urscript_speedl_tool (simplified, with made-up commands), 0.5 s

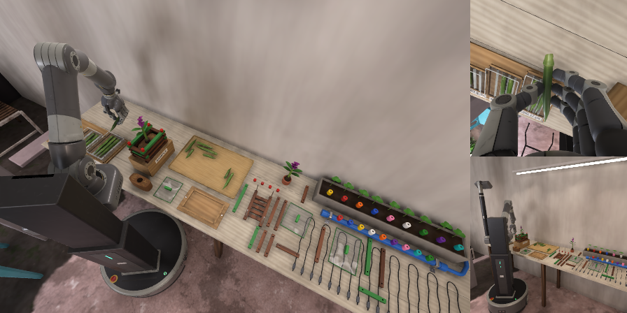R -671 979 967, -14 99 1, 98 14 -12, 13, tips 0 -20 176, 30 15 178, 0 15 178, -30 15 178. Base. Camera 1139, 5 81 58, 100 -6 0

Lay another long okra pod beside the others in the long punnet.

speedl(in_tool([-0.170, -0.152, 0.143, 0.03, 0.08, 0.57]), a=5)
rq_move(255)
set_thumb([0.000, 0.000, 0.000])
set_index([0.000, 0.000, 0.000])
set_middle([0.000, 0.000, 0.000])
set_ring([0.000, 0.000, 0.000])
set_base([0.000, 0.000, 0.000])
